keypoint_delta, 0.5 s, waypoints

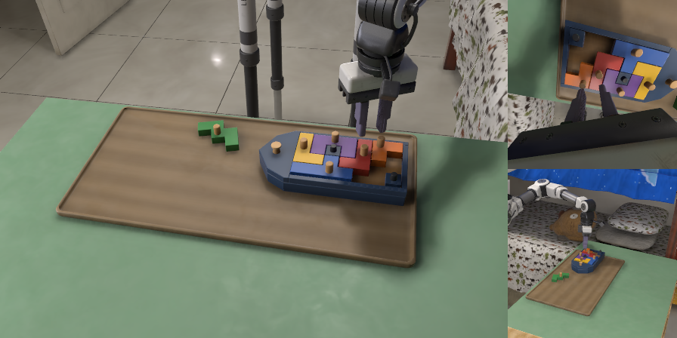R 165 567 671, 0 100 -1, -98 0 -22, 26. Camera 654, -4 70 71, 100 6 0

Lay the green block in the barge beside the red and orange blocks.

R313499553506499495495499504
